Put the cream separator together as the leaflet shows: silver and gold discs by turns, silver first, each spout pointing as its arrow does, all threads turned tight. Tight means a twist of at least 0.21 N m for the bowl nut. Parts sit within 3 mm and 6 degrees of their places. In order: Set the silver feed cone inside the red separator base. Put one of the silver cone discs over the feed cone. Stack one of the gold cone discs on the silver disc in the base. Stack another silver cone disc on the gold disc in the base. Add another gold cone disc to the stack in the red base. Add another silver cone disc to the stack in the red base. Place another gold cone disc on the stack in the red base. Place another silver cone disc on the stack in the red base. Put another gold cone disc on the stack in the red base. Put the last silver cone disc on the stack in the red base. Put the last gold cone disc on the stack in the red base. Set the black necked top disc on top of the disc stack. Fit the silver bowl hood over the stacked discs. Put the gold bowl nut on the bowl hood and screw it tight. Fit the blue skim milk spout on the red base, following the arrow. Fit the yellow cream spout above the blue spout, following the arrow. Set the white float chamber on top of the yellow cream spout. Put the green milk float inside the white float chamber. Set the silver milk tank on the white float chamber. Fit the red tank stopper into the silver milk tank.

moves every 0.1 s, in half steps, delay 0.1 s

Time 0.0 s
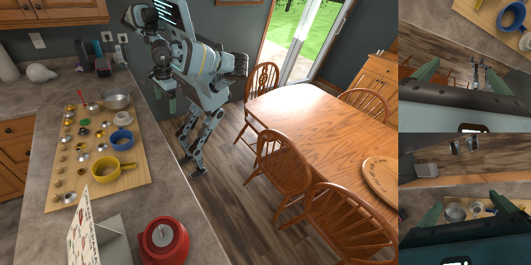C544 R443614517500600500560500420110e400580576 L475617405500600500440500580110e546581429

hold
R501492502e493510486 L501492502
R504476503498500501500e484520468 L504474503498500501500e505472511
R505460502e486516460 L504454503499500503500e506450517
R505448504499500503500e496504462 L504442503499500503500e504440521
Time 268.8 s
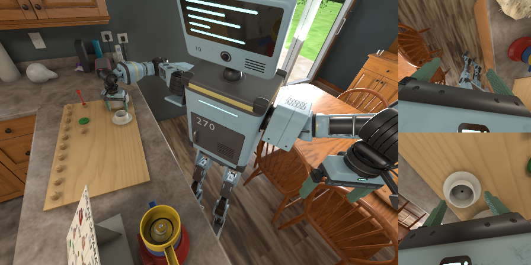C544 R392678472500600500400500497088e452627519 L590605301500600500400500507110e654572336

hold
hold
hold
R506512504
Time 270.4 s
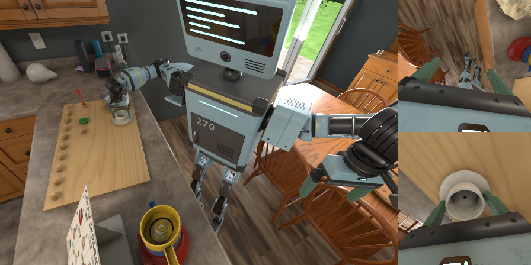C544 R395692473500600500400500498088e455629520 L590605300500600500400500507110e654572336

hold
hold
R500500500500500500480
hold
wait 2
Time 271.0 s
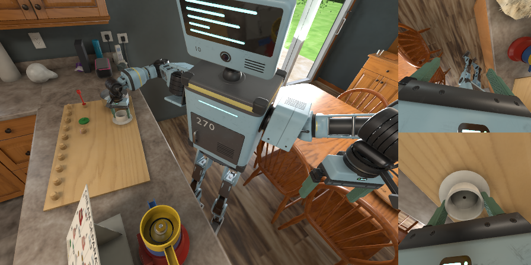C544 R395692473500600500400500497073e455629520 L590605300500600500400500507110e654572336

R500488500
R499470498500500500494
R496450479500498500500
R488434450500496500500e463490485
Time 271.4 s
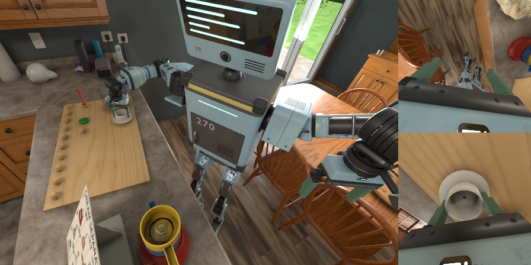C544 R395690473500600500400500497073e455628520 L590605300500600500400500507110e654572336

R480430421500492500500e436490468
R477434397500490500500e418482454
R478444388500488500500e413474444
R480448382500486500500e413472435
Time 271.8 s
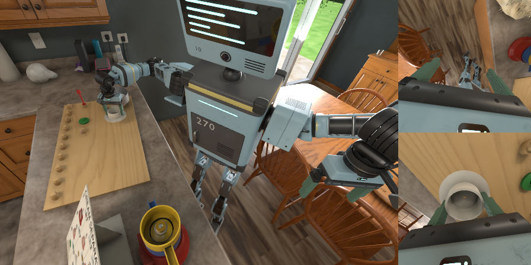C544 R391675458500600500400500492073e442625514 L590605301500600500400500507110e654572336

R484454382499484498500
R489452378497482499500
R494456379500478500500
R501454378500478500500
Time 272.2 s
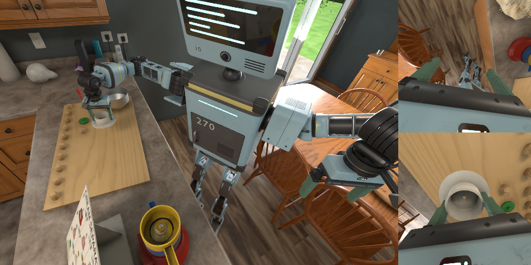C544 R387665435500600500402500482073e423618498 L590605301500600500400500507110e654572336

R505454378498476501500
R510454380498474501500
R518454381500474500500e462452396
R527454381500474500500
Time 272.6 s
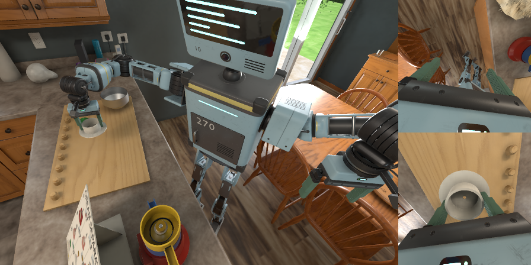C544 R387654405500600500407500463073e410609477 L590605300500600500400500507110e654572336

R532454383498472501500
R540458385498470501500
R546454389498470501500
R553454394500470500500
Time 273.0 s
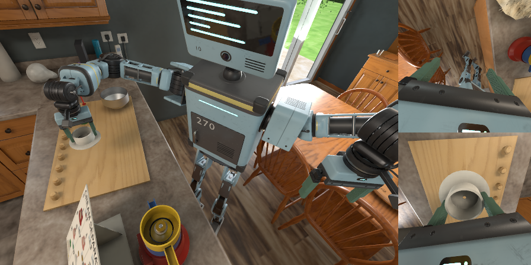C544 R393645379500600500417500444073e405599454 L590605300500600500400500507110e654572336

R562456397500470500500e512462397
R568456400500470500500e520462402
R575454405498470501500e526466406
R581452409498470501500e534468408
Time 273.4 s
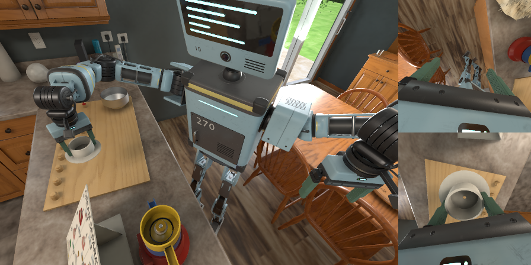C544 R403636359501600500430501428073e407591432 L590605300500600500400500507110e654572336

R586458413500472500500e541470409
R590464418499474498500e545474412
R597474421499476498500e549480416
R599486427500478500500
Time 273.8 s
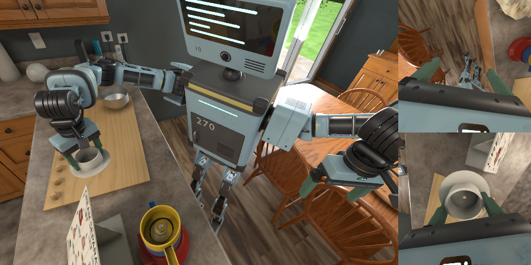C544 R423626337501600500449501414073e416585411 L590605300500600500400500507110e654572336

R605504433498478501500
R603520438498480501500
R603528443500484500500
R607532445499486498500
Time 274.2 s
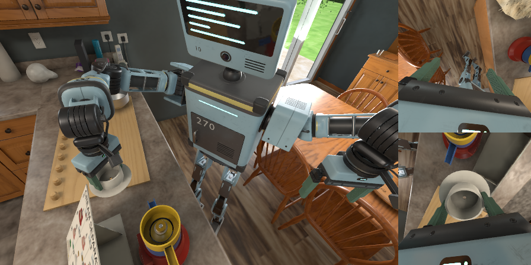C544 R445626321501600500464500407073e427584394 L590605300500600500400500507110e654572336

R608538452499486498500
R603540456500488500500
R584538466500492500500
R554532479498494501500e535508475
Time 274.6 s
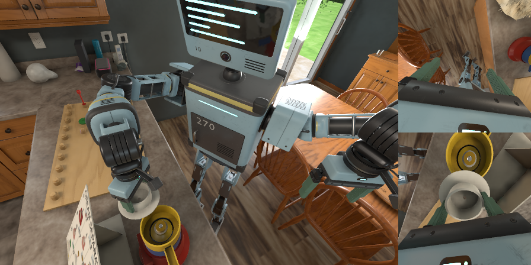C544 R468634310501600500474501403073e440587380 L590605300500600500400500507110e654572336

R527522491
R510510497
R502506499
hold
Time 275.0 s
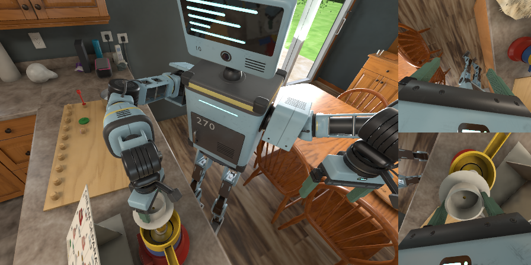C544 R476639307501600500477500403073e445589377 L590605301500600500400500507110e654572336

hold
hold
hold
hold
R508500489
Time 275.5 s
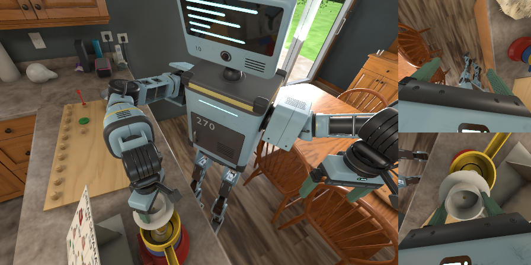C544 R476639306501600500476500403073e445589377 L590605300500600500400500507110e654572336

R517502476
R525508469
R524510468501500502500
R517512476
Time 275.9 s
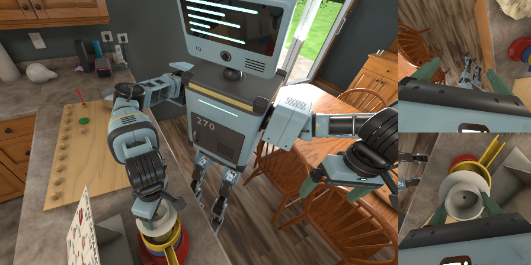C544 R479640302501600500476500403073e451590373 L590605300500600500400500507110e654572336

R511514486
R505514493
R503512496
R501512497
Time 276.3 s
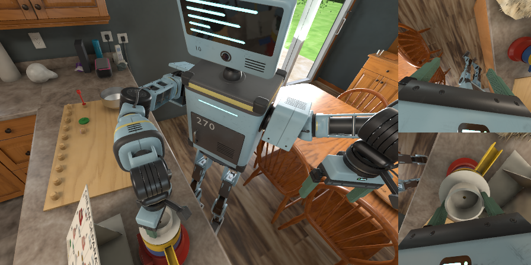C544 R482643298500600500476500403073e456592370 L590605300500600500400500507110e654572336

R502512499
R500512500
R498512501
hold
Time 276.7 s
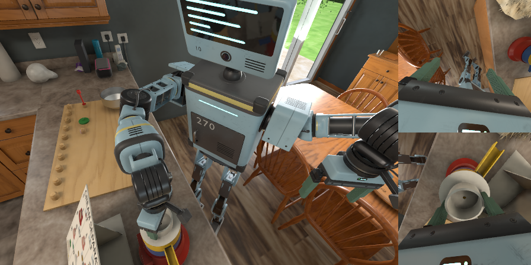C544 R482646298500600500476500403073e456593370 L590605300500600500400500507110e654572336

hold
hold
R500502500500500500513
hold
hold
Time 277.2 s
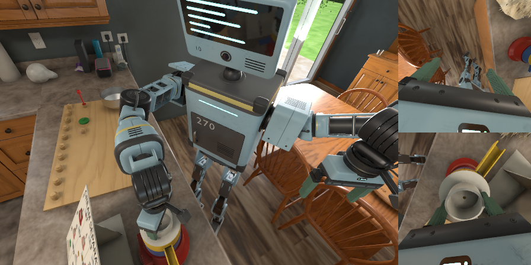C544 R482646298500600500476500403082e456594370 L590605300500600500400500507110e654572336

hold
R500494500
R500478500
R500458500
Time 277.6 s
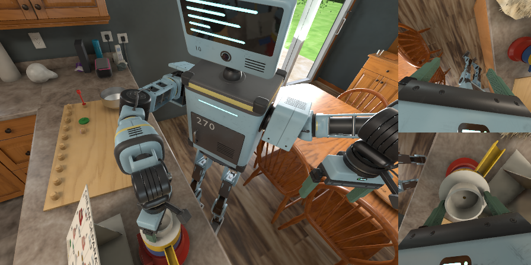C544 R482645298500600500476500403086e455594370 L590605300500600500400500507110e654572336

R497442504
R490436512500502500500
R469450536500506500500
R443472561500510500500
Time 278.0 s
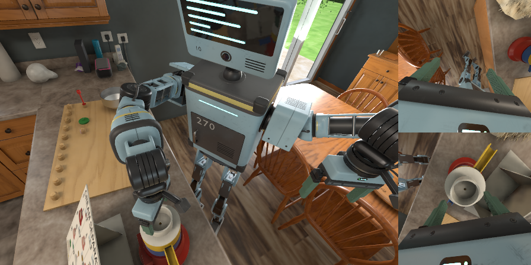C544 R480633300500600500475500403086e456588371 L590605300500600500400500507110e654572336

R422496580500516500500
R414512591500522500500
R412522597502524499500e395498590
R412526597502526499500e407502595
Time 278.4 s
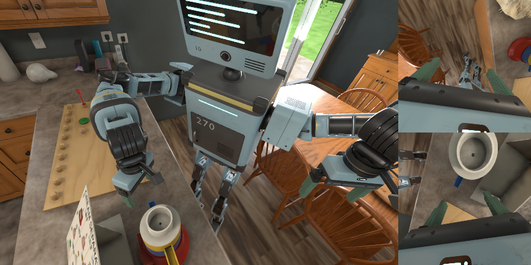C544 R464633318500600499463499407086e435585385 L590605300500600500400500507110e654572336

R411528598502528499500e416510599
R412526595502530499460
R412530595502530499460
R412530595502532499460
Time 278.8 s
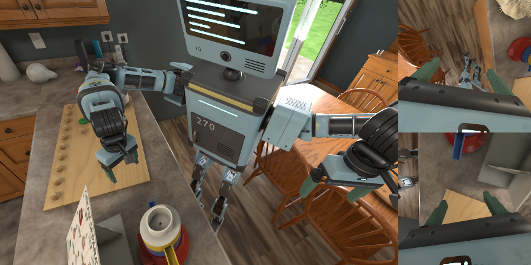C544 R445639339500600500444500417076e417587407 L590605301500600500400500507110e654572336

R412528595500534500463
R412528595500534500500e465522612
R412528595502534499500
R412526592502536499500
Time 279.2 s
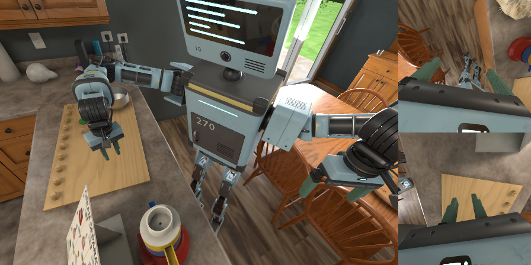C544 R426645361500600499425500434032e407592432 L590605301500600500400500507110e654572336

R411528593501536502500
R412526595501536502500
R414526596502536499500
R412528595502536499500
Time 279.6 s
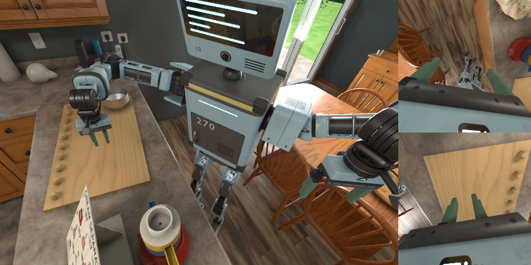C544 R410650379500600499411500454032e405600455 L590605300500600500400500507110e654572336

R411528593501536502500
R412526592501536502500
R412526595500536500500
R412528595500534500500
